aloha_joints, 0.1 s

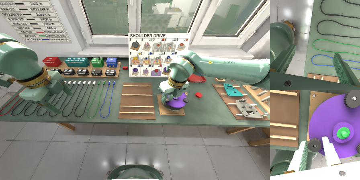R joints 102 43 -92 117 -127 105 23, 469 -166 104, -1 0 -100, 31 -95 0, 31. L joints 111 72 -88 132 -123 115 106, 410 298 172, 0 0 -100, 100 -9 0, 77. Torso joints 189. Base. Head 0 51. Camera 212 0 494, 63 0 -78, 0 -100 0
[1.941, 1.263, -1.542, 2.296, -2.140, 2.014, 1.850, 0.70, 1.789, 0.756, -1.614, 2.046, -2.221, 1.840, 0.393, 0.28, 0.189, 0.000, 0.000, 0.000, 0.000, 0.891]

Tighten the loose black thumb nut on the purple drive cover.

[1.941, 1.262, -1.542, 2.296, -2.140, 2.014, 1.850, 0.70, 1.846, 0.753, -1.681, 2.048, -2.171, 1.783, -0.046, 0.28, 0.189, 0.000, 0.000, 0.000, 0.000, 0.891]
